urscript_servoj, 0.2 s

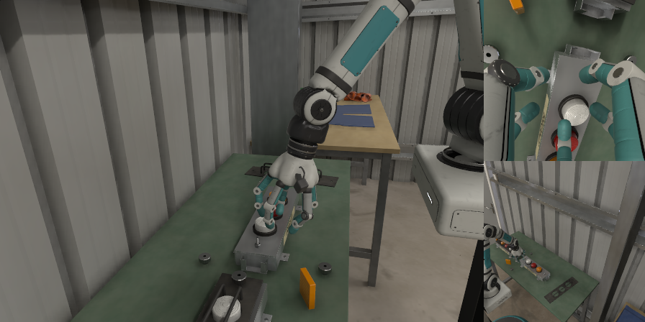R joints -26 10 132 0 23 66, 462 196 113, 24 12 -96, 75 -65 11, 64, tips 0 -40 147, 38 -13 146, 24 32 146, -23 32 146, -38 -12 146. Torso joints 692. Base. Camera 338 824 490, 29 -89 -35, -95 -30 -4
servoj([-0.4509, 0.1733, 2.3034, 0.0058, 0.3939, 1.1450])
rq_move(152)
set_thumb([0.000, -0.040, 0.147])
set_index([0.038, -0.013, 0.146])
set_middle([0.024, 0.032, 0.146])
set_ring([-0.023, 0.032, 0.146])
set_little([-0.038, -0.012, 0.146])
set_torso([0.692])
set_base([0.000, 0.000, 0.0000])

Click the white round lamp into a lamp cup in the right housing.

servoj([-0.5368, 0.1324, 2.3617, 0.0207, 0.3416, 0.8396])
set_thumb([0.000, -0.040, 0.146])
set_ring([-0.024, 0.032, 0.146])
